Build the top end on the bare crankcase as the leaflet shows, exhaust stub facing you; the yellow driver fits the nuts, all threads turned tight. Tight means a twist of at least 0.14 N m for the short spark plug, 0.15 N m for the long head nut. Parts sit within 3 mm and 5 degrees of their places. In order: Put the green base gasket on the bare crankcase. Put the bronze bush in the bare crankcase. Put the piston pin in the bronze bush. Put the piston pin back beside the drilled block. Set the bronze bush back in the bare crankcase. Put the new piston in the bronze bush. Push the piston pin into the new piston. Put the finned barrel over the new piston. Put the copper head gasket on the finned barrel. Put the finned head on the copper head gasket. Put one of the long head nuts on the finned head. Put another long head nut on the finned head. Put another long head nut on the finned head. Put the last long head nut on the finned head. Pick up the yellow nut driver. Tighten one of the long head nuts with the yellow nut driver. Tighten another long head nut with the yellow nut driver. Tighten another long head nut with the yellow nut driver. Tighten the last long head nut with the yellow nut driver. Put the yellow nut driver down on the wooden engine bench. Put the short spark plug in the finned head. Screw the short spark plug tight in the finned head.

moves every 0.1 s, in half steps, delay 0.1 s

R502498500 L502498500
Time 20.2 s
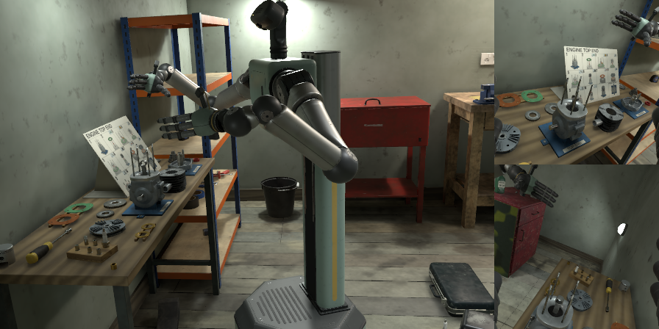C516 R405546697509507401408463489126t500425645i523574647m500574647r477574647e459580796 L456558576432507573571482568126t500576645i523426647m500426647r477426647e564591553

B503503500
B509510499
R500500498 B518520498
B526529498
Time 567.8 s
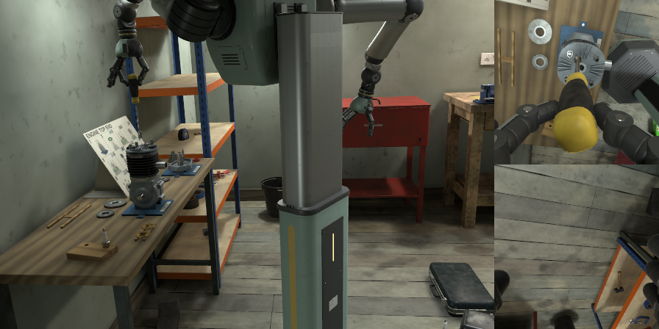C516 R610600706478597513404480482117t500432645i523567647m500567647r477567647e635484637 L402535651500600500600500496024t500521644i523418644m500479646r477423645e415435579

hold
L501496494500478500500
L504494493502452500500
L504494491502426500500
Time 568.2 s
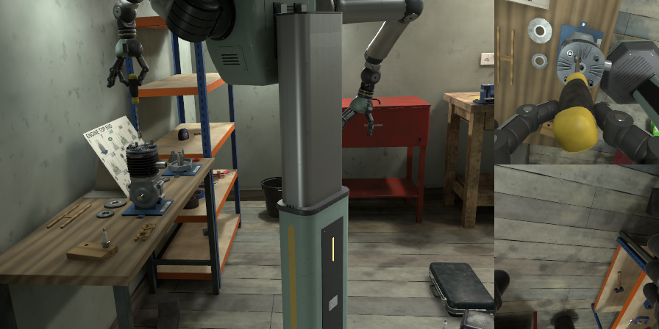C516 R609600706478597513404481482117t500432645i523567647m500567647r477567647e635484637 L402535651500600500600500508024t500521644i523418644m500479646r477423645e414436578

L505496487500404500500
L505498487500394500500
L505498487500392498500
L505498487500392498500
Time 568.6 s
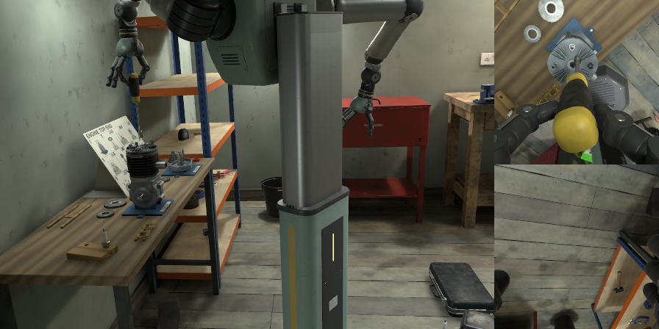C516 R609600706478597513404481482117t500432645i523567647m500567647r477567647e635484637 L403535649499600500570500571024t500521644i523418644m500479646r477423645e409441576

L505498487500392500500
L507498487500390500500e489514495
L507498487500392498500e497502495
L505496489500392500500e501494496
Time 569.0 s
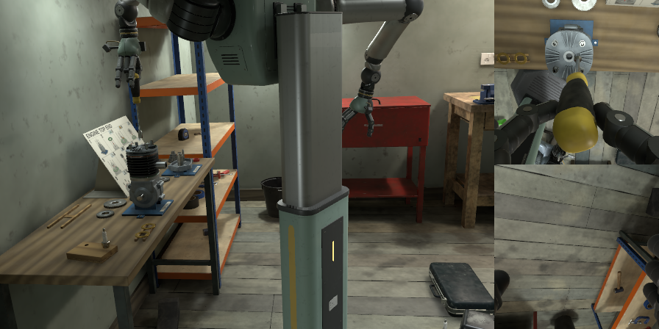C516 R609600706478597513404481482117t500432645i523567647m500567647r477567647e635484637 L405535647500600500496500600024t500521644i523418644m500479646r477423645e406444574

L505498489500392500500e499498496
L507500489500392500500e499498496
L505500487500392498500e497500493
L505498487500392498500e497498493
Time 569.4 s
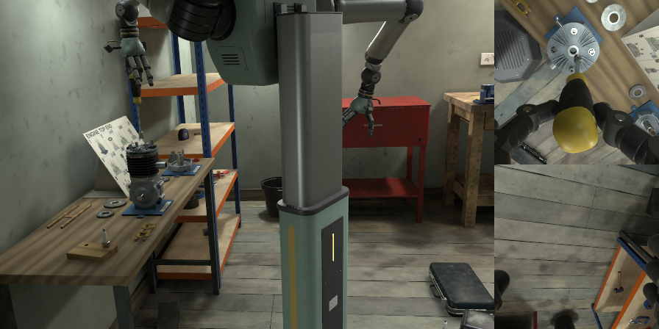C516 R610600706478597513404481482117t500432645i523567647m500567647r477567647e635484637 L406535646499600500425500566024t500521644i523418644m500479646r477423645e405443572

L505498487500392500500e497500493
L505498487500392500500e499498496
L507498487500392500500e497500493
L507498489500392500500e499496494
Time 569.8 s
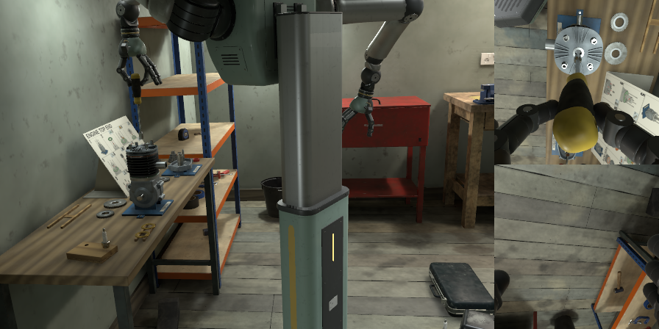C516 R609600706478597513404481482117t500432645i523567647m500567647r477567647e635484637 L407535644500600500400500490024t500521644i523418644m500479646r477423645e404443571

L505500489500392498500e497498493
L505498487502392498500e497496493
L505498487502392500500e497498493
L505498487500390500500e497504495
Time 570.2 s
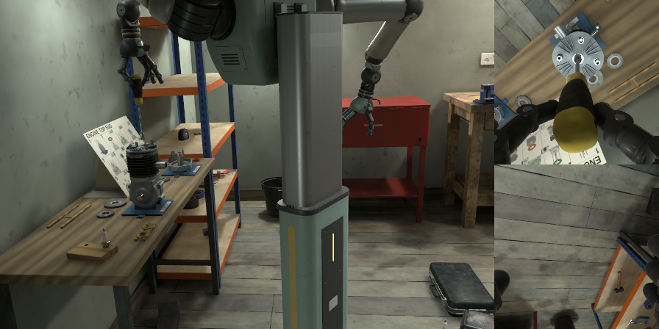C516 R609600706478597513404481482117t500432645i523567647m500567647r477567647e635484637 L408535642500600500438500421024t500521644i523418644m500479646r477423645e404442569

L505498487500390498500e499500496
L505498489500392498500e499498496
L505498489500398500500e501494496
L505500489500416500500e499500496
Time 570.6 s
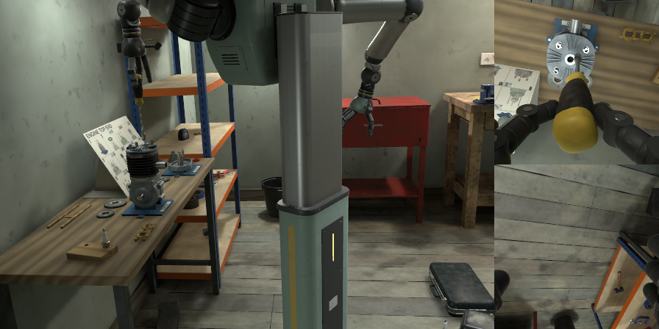C516 R610600706478597513404481482117t500432645i523567647m500567647r477567647e635484637 L409535640500600500516500401024t500521644i523418644m500479646r477423645e403442568

L504498491502438500500e497504497
L504498493502466500500
L501496496
L499498496500498500500
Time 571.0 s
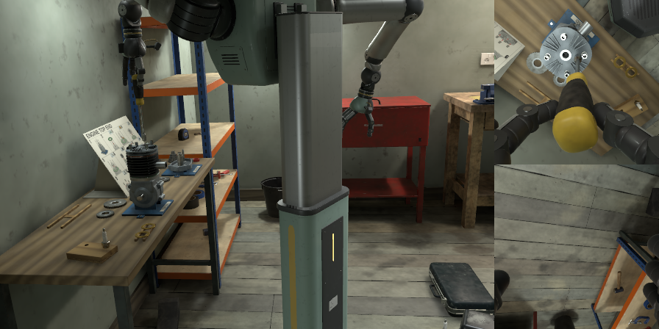C516 R609600706478597513404481482117t500432645i523567647m500567647r477567647e635484637 L410535639499600500552501414024t500521644i523418644m500479646r477423645e402443566

hold
hold
L507502489500506500500
L512506482500510500500
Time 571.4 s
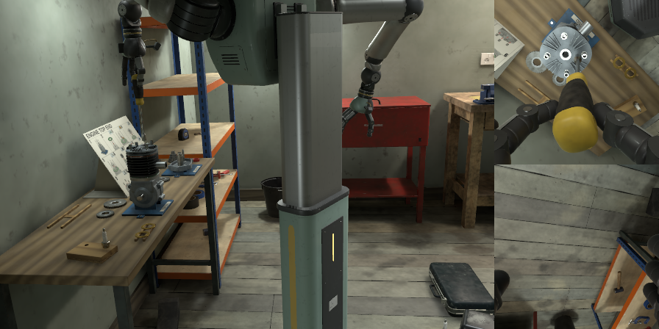C516 R610600706478597513404481482117t500432645i523567647m500567647r477567647e635484637 L410535639499600500552500414024t500521644i523418644m500479646r477423645e402443566

L513506480502508500500
L510506484502506502500
L506504491
hold
